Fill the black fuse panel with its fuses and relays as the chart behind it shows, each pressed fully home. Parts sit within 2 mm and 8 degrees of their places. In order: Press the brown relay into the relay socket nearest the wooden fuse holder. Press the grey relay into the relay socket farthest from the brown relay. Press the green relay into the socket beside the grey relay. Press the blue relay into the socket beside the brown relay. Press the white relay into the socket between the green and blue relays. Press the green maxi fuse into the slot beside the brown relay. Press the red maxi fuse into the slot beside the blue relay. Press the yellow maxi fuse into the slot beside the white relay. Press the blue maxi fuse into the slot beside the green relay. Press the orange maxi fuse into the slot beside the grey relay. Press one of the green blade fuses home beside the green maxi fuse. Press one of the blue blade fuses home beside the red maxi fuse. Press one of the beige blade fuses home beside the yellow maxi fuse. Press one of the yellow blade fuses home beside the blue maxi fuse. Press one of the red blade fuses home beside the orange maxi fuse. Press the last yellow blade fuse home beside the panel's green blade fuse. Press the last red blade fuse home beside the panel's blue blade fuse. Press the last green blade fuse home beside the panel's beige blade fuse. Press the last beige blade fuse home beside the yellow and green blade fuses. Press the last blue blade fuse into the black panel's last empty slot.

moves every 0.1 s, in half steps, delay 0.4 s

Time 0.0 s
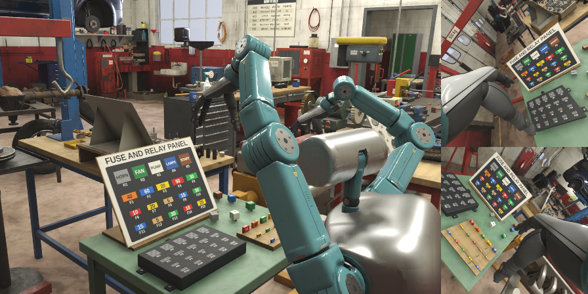C515 R575586587500600500412500547096t515488623i521606624m504606625e657577569 L499558522500600500588500453096t515512623i521394624m504394625e528558456

hold
R501496498 L501496498
R503484500e500492507 L504484498e503492507
R504470498e502480511 L506468499e507482510
R504458498502500501500e504464508 L506454499502500501500e518468513
R504450498e503452502 L504448498e555464527
R500444500e501448498 L501440498500500503500e575462529
R500446500e501446498 L504442498e552456513
R500450500499500502500e504448498 L513440492500500503500e528452495
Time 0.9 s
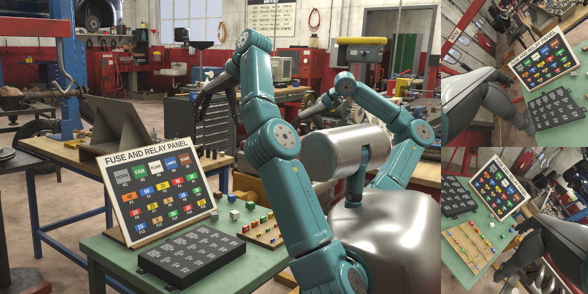C515 R576581586500600500412500548096t515488623i521606624m504606625e657575570 L500553521500600500588500453096t515512623i521394624m504394625e529556457

R498454499e505450496 L518440488500498503500e520450489
R500454500e504450498 L523434489500498503500e524448487
R502454501e502450497 L525432488499500504500e524446487
R499456502e502450497 L525432488500500503500e524446487
R497456500e501448498 L524434490500500503500e522448486
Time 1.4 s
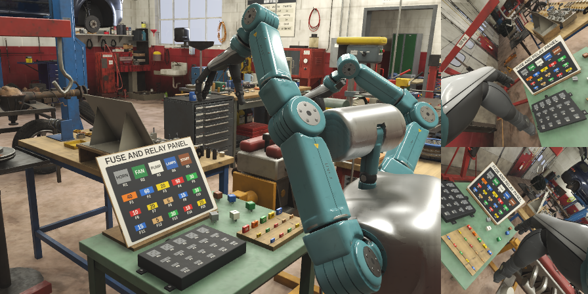C515 R576566586499600500412499547096t515488623i521606624m504606625e658558569 L503536519497600502588504453096t515512623i521394624m504394625e542542460

R497456500e501448498 L523434489500500503500e521448488
R497458500500500500500e500452500 L521438491500498503500e520450489
R498466503e502456504 L517450493e513452492
R498480503e500472503 L511468495499500502500e506468495
R496494502e498490503 Le501488498
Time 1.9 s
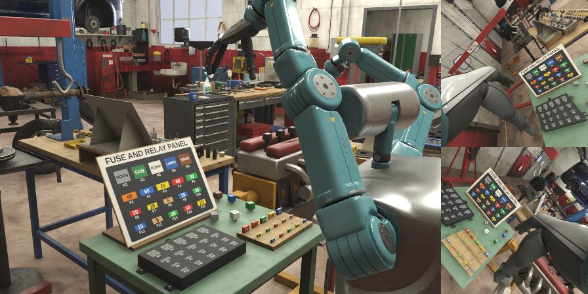C515 R576554586499600500412499547096t515488623i521606624m504606625e659544569 L509519516493600504588508452096t515512623i521394624m504394625e548527457

Re496500502
hold
R501498498500500500500
hold
Le519500508 B501501502
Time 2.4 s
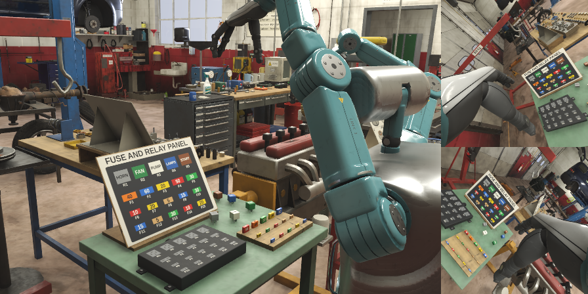C515 R575550587499600500412500547096t515488623i521606624m504606625e659538569 L512512515492600504588509453096t515512623i521394624m504394625e550520456

B506505511
B513512527
B521521544
B527527557
B531530563
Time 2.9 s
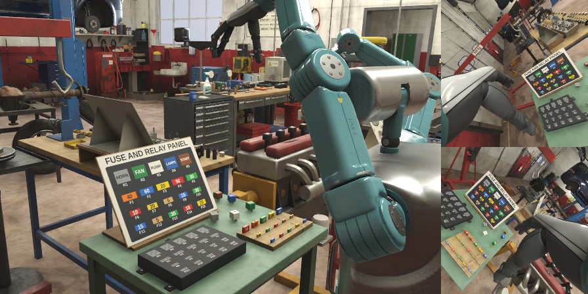C515 R574550587499600500412499547096t515488623i521606624m504606625e658538569 L511512514492600504588509453096t515512623i521394624m504394625e550521455

B530530562
B527527555
R503498500500500500500 B521520543
B513512527
R507500505
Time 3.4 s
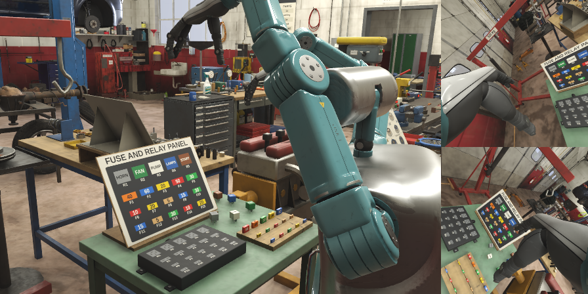C515 R527550569500600500404500527096t515488623i521606624m504606625e613538570 L481512485491600502596509473096t515512623i521394624m504394625e533521436

hold
hold
hold
hold
hold
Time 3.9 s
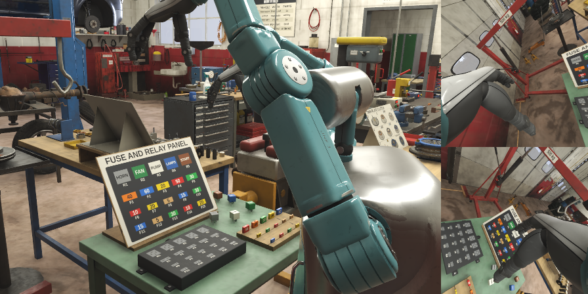C515 R510549559500600500402500519096t515488623i521606624m504606625e595538568 L471512471491600502598509481096t515512623i521394624m504394625e526521427

hold
hold
hold
hold
hold
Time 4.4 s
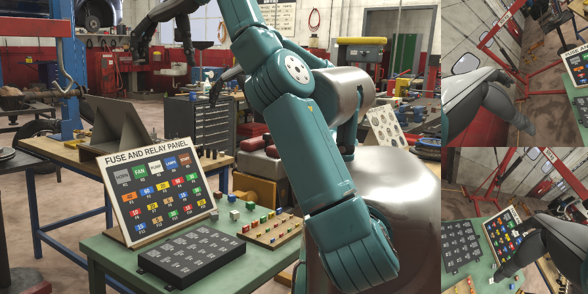C515 R510549559500600500402500519096t515488623i521606624m504606625e595538568 L472512472491600502598510481096t515512623i521394624m504394625e527521427

Ri501500500
Ri502500500m501500500
Ri502500500m502500500
Rm502500500
hold
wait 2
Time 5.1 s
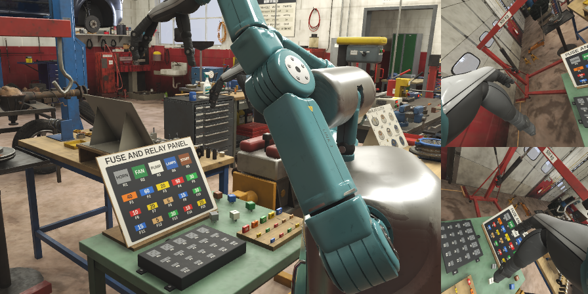C515 R510549559500600500402500519096t515488623i523605624m505606625e595538568 L471512471491600502598510481096t515512623i521394624m504394625e527521427

hold
R498502504
R493510518498506501500
R486524538497512502500e502510506
R479540559497518502500e504514509
R475556579498524504500e504522512 Le500500500
R474574595496528505500e505528516
R479590604498530504500e503534518
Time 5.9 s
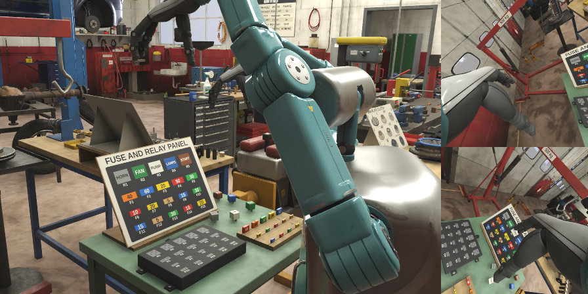C515 R509552563499600499403499523096t515488623i523606624m506606625e595539569 L471512471491600502598510481096t515512623i521394624m504394625e527521427

R484602608501528502500e503536518
R492612602503526500500e503536518
R499616591504524499500e502536516
R505614579503520498500e502534513
R508604564505514496500
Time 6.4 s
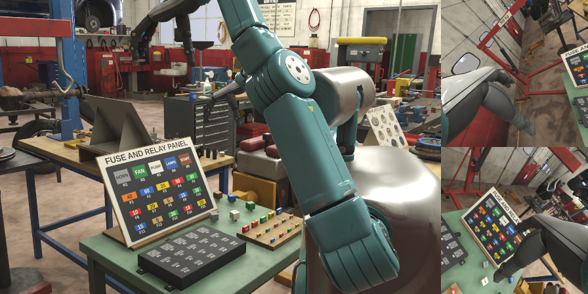C515 R503572587496600497411498545096t515488623i523606624m506606625e595547573 L471512471490600502598510481096t515512623i521394624m504394625e527521427

R509586548505510496500
R509564531503506498500
R505540516
R502518506
R501504502
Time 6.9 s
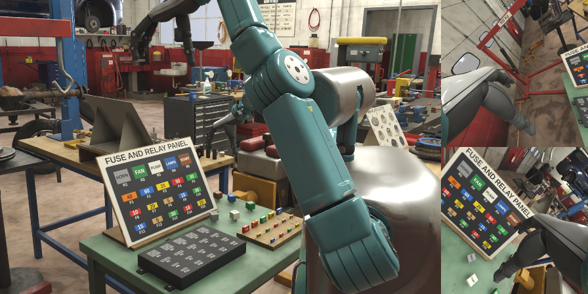C515 R504598606498600500419498558096t515488623i523606624m506606625e596554576 L471512471491600502598510481096t515512623i521394624m504394625e526521427

hold
hold
R499510516502504499500t500501500i500495501m500498500
R497522535502506499500t500507501i500490501m500493500
R493538560500508500500t500512501i501486501m500488500
R491548577500510500500t500515501i501488500m500488500
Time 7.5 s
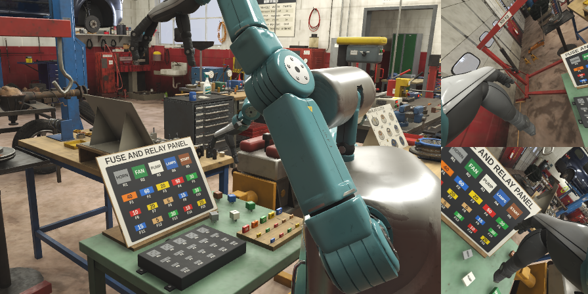C515 R505605609498600500420498560096t515488623i523606624m506606625e596556577 L471512471491600502598510481096t515512623i521394624m504394625e526521427

R489554588501512502500t500513500i500489500m500488500
R490556593503512500500t500512500i500489500m500488500
R493558596503514500500t500513500i500488500m500488500
R495564592502514499500t500512500i500490500m500488500
R492578579500512500500t500504500i500495500m500495500
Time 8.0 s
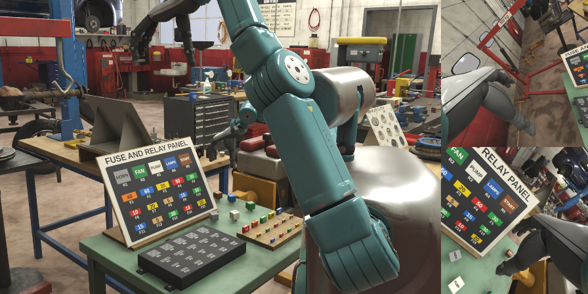C515 R503613623499600501424499565074t515502624i524589626m506593625e589566581 L471512471491600502598510481096t515512623i521394624m504394625e526521427

R489586561502510499500t500502500i500497500m500495500
R494594542t500498500m500499500
R497592525504504499500t500507499i500495499m500496499
R498576514t500502500i500500499m500498500
R499552506t500505500i500498500m500497500
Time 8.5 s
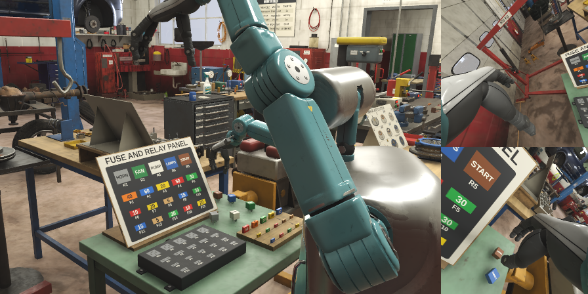C515 R501631645498600500432499573045t515516624i524575626m506578625e572595582 L471512472491600502598510481096t515512623i521394624m504394625e526521427

R500526503t500499500i500502500m500500501
R500508500
Rt500499500i500502500
hold
hold
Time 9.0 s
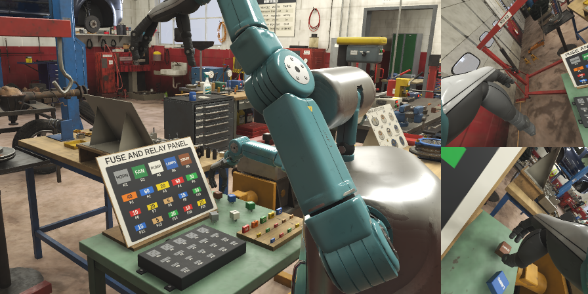C515 R501649650499600502433498575039t515520624i524573625m506574625e567601580 L471512471491600502598510481096t515512623i521394624m504394625e526521427

Rm500500499
R498504501
R498510501
R497516500t500505500i500496500m500495500
R498518501m500496500
R500516500i500496500m500496500
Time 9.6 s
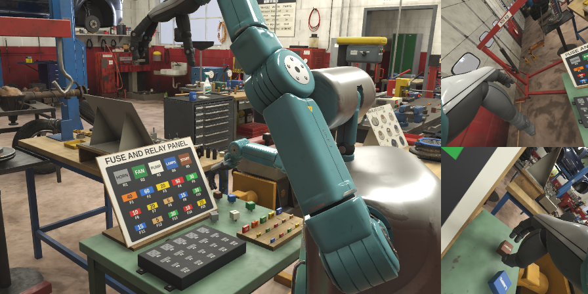C515 R501650650499600502433498575040t515519624i524574625m506574625e567602580 L471512471491600502598510481096t515512623i521394624m504394625e526521427

R500508500t500504500i500496500m500496500
R500504500i500496500m500496500
Rt500504500i500496500m500496500
Rt500504500i500496500m500496500
Rt500504499i500498500m500498500
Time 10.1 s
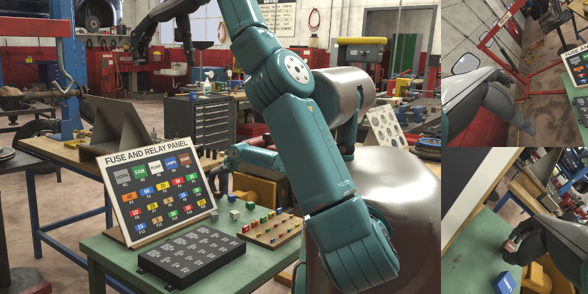C515 R500654650499600502433498575030t515524624i524569625m506569625e566603579 L471512471491600502598510481096t515512623i521394624m504394625e526521427

R500490500t501517495i499493498m500493497
R500470500t503529489i498487495m500487494
R499440498500498500500t503531487i498485494m499485493
R499414496500496500500t503532488i498484495m499484494
R500396490500490500500t503531488
R498390484498484501500
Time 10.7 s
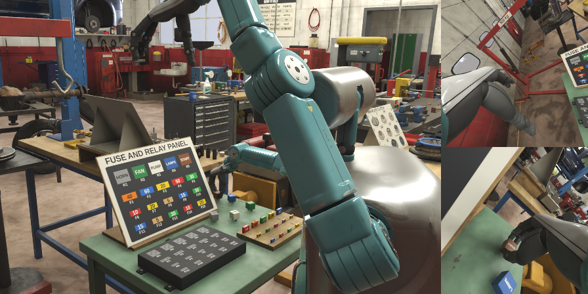C515 R500653650499600502433498575023t516528624i524566625m506566625e567602579 L471512471491600502598510481096t515512623i521394624m504394625e526521427

R495400471497470500500t503531487
R495424454499452498500
R492454440500440500500
R493480438500436500500
R492496436499434498500
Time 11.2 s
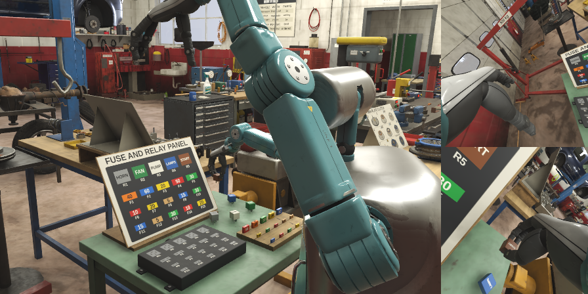C515 R500632648499600502428498570022t516529624i524565625m506565625e569595581 L471512471491600502598510481096t515512623i521394624m504394625e526521427

R492502436497432500500
R490502434497432500500
R490502434498432501500
R492504433500432500500
R492504433499432498500
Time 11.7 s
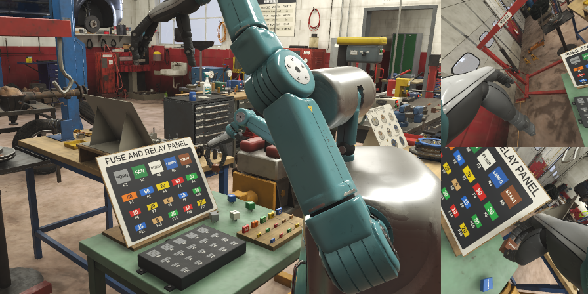C515 R498620634499600502403498526022t516529624i524566625m506566625e572592582 L472512471491600502598510481096t515512623i521394624m504394625e526521427

R490502434499432498500
R490502434497434500500
R490502434499434498500
R492502436499434498500
R492502436499432498500e457490490
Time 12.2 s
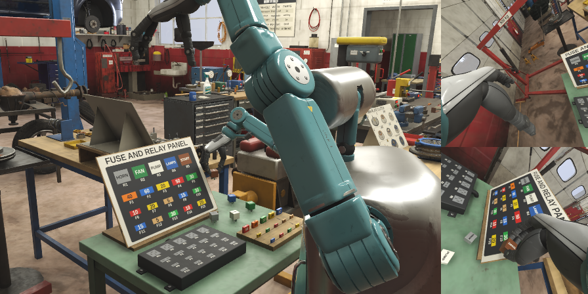C515 R496620615498600501409499459022t516529624i524566625m506566625e564594581 L472512471491600502598510481096t515512623i521394624m504394625e526521427

R490502434499432498500e467484493
R490500434499434498500e470480493
R492500436499434498500e470480493
R492500436500434500500e472472493
R490500434500434500500e476464495
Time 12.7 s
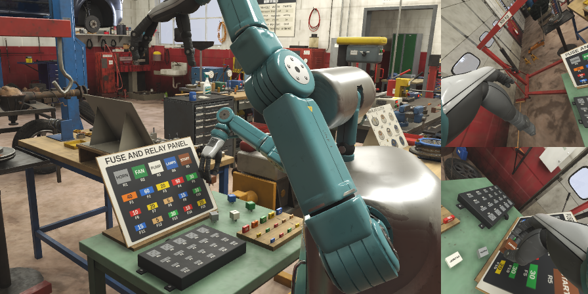C515 R493621598499600499449499414022t516529624i524566625m506566625e553593579 L471512471491600502598510481096t515512623i521394624m504394625e526521427

R493500435499434498500e475458494
R493502435499434498500e472456489
R492502436499434498500e468456487
R492502436499434498500e464458482
R494516439499438498500e464474479
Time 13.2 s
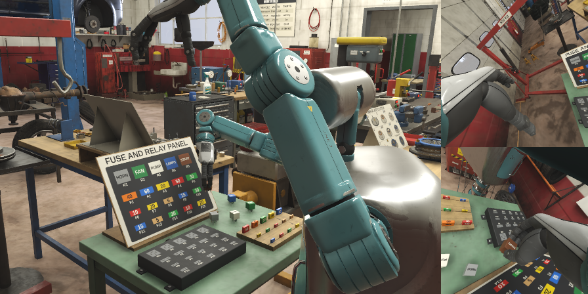C515 R491620581500600500507500400022t516529624i524566625m506566625e547585577 L471512471491600502598510481096t515512623i521394624m504394625e526521427

R493542445499442498500e467498480
R495570456500454500500
R496592475500472500500
R499590488500488500500
R500570497
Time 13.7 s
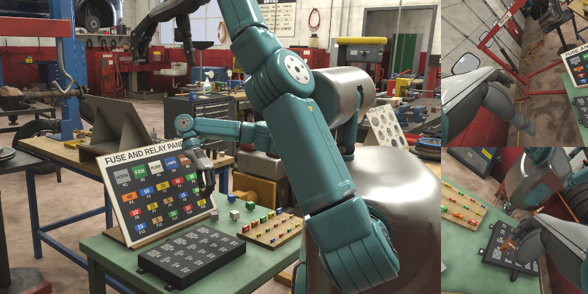C515 R489622566501600499557499418022t516529624i524566625m506566625e540577573 L471512471491600502598510481096t515512623i521394624m504394625e526521427

R500540500
R500516500m499484493
hold
hold
R499498498
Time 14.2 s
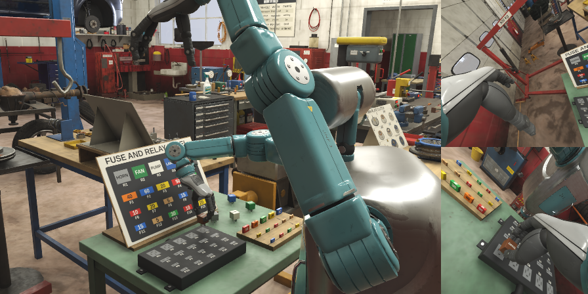C515 R488643560501600499575498434022t516529624i524566625m506566625e535585570 L471512471491600502598510481096t515512623i521394624m504394625e527521427

R498496497
R498498497
R500504500
R502510499
R502514499
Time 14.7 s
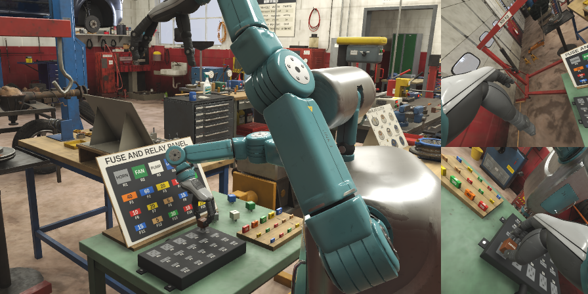C515 R488644559501600499575499434022t516529624i524566625m506566625e535585570 L471512471491600502598510481096t515512623i521394624m504394625e527521427

R500510500
hold
hold
R501512502t503531487i497483494m500483492
R501518502
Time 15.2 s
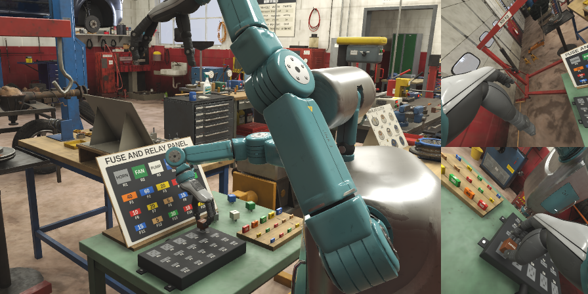C515 R488645559501600499575499434022t516529624i524566625m506566625e535586570 L472512471491600502598510481096t515512623i521394624m504394625e527521427

R503524500t503532487i497482494
R503526500
R503532500t503534485i498484494m499484493e496506498
R503536500
hold
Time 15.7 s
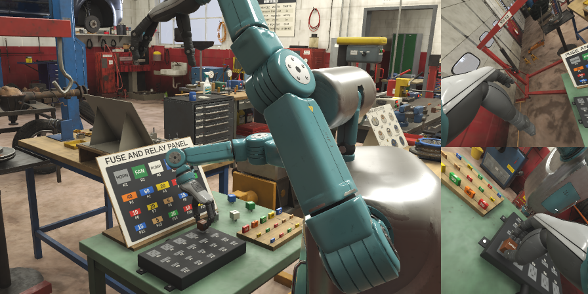C515 R488646559501600499575499434021t516529624i524565625m506565625e535586570 L472511471491600502598510481096t515512623i521394624m504394625e527521427

hold
hold
R500514503t502527491i498488497m499489496
R500504503t501509498i499496499m500496499
R498500501t500499500i500500499m501500500
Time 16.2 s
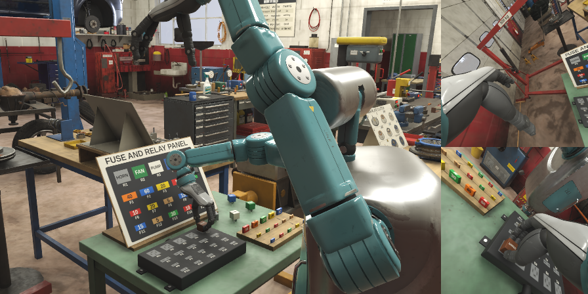C515 R489648559500600499575499434021t516528624i524564624m507564624e535586570 L472511471490600502598510481096t515512623i521394624m504394625e527521427

R498498501t500498500i500501500m500501500
R500484503500502500500t500498500i500501500
R500472507500510500500t500498500i500501500m500501499
R505476519500528500500t500494500i500504500m500504500
R509488531500548500500t500496500i500505500
R509496538500558500500t500495500i500506501m500506501
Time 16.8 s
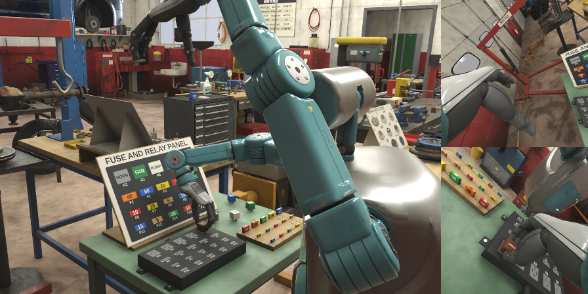C515 R488647559501600499575499434026t516526624i524567625m507567625e534586570 L472512471491600502598510481096t515512623i521394624m504394625e527521427

R509498538500562500500
R509500538500562500500e548494524
R510500540500562500500
R510500540500564500500
R510500540500564500500
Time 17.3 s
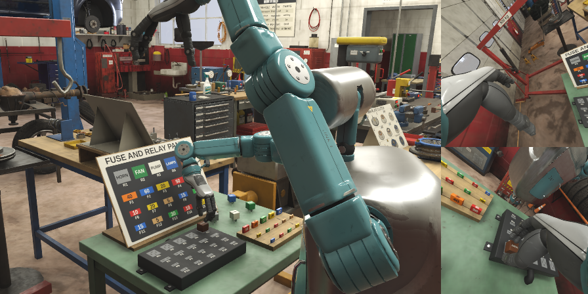C515 R490643567501600499541499409038t515520624i524574625m507573625e543585575 L471512471491600502598510481096t515512623i521394624m504394625e527521427

R509500538500562503500
R509500538500562503500
R510500540500562500500
R510500540500562500500
R509500538500562500500
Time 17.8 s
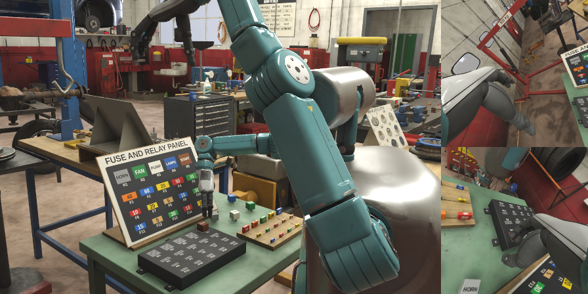C515 R492643576501600499491499400040t515519624i524574625m507574625e555584580 L471512471491600502598510481096t515512623i521394624m504394625e527521427

R510500540501564502500
R510500540501564502500
R509502538500562503500
R508514537498558501500
R508528534500552500500
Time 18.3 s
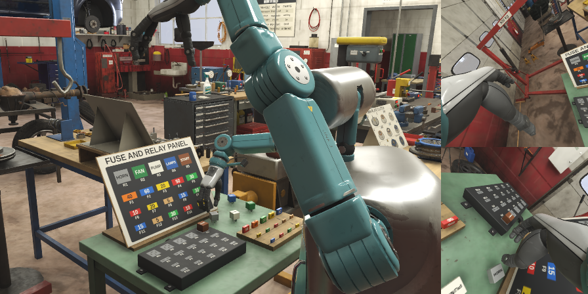C515 R495643588500600500433499425040t515519624i524574625m507574625e573583583 L471512471491600502598510481096t515512623i521394624m504394625e527521427

R506538521500534500500
R502538509501516502500
R500524503
R500508500
hold
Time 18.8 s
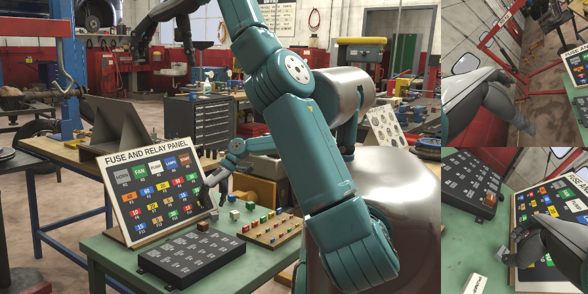C515 R497646596499600500407499463040t515519624i524574625m507574625e583582583 L471512471491600502598510481096t515512623i521394624m504394625e527521427

hold
R501508502
R501514502t500503500i500497500m500498500
R500516500t500505500i500495500m500496500
R500514500i500495500m500496500
R502510499t500503500i500495500m500495500
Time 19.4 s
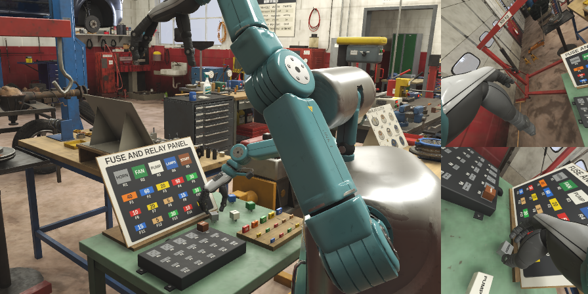C515 R497651597498600500406498466040t515519624i524574625m507574625e583583583 L471512471491600502598510481096t515512623i521394624m504394625e527521427

R500506500t500503500i500495500m500496500
R500504500i500495500m500496500
Rt500503500i500494500m500495500
Rt500498500i500499499
R500498500t500505499i499497499m500498499
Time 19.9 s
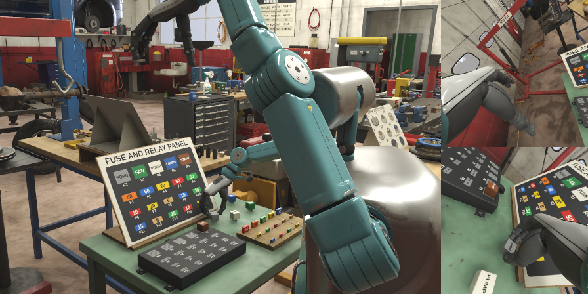C515 R497654597498600500406498466029t516524624i524568626m507568625e582583583 L471512471491600502598510481096t515512623i521394624m504394625e527521427

R500480500t501519495i498492497m499494497
R496458495500504500500t503531490i498486496m499489495
R490436480500518500500t503532488i498484494m499487494
R482426466500534500500t503531488i498482494m499485494
R474446452500548500500
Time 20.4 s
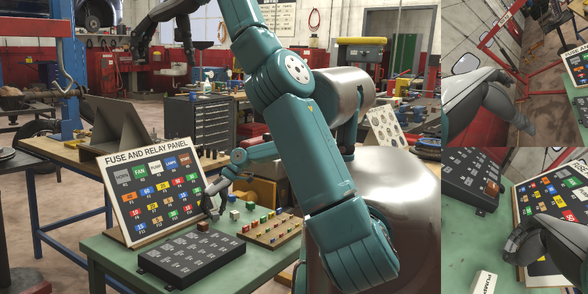C515 R497654597498600500406499466025t515524624i524564625m507564625e583583583 L471512471491600502598510481096t515512623i521394624m504394625e527521427

R466474443500558500500
R466492438499562498500t504531488
R464496437498562501500
R463498438500562503500
R462500436501566502500e430506503
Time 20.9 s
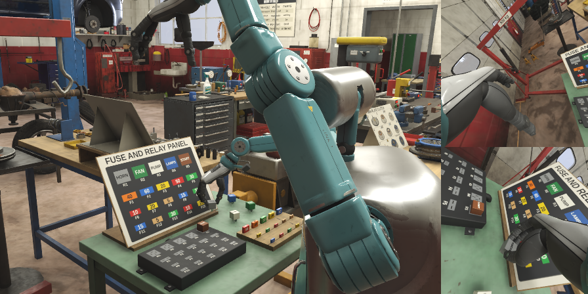C515 R494640590499600501401499487022t515527624i524563625m506564625e587581583 L472512471491600502598510481096t515512623i521394624m504394625e527521427

R460500435501568502500
R459496436501568502500
R462502433500568500500
R461500432500568500500
R462502431500568500500
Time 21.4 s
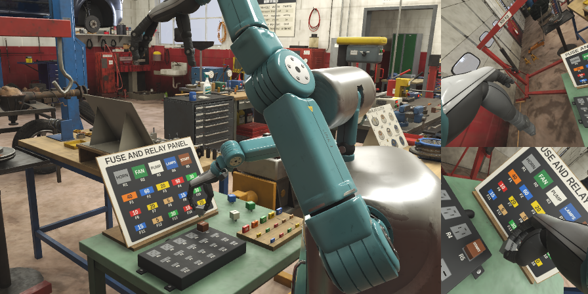C515 R485640574500600501409499542022t515527624i525563625m506564625e577582583 L472512471491600502598510481096t515512623i521394624m504394625e527521427

R464502432500568500500
R464502432500568500500e382508431
R462500431500566500500e388490422
R461500432500566500500e398476415
R462500433500566500500e409470406
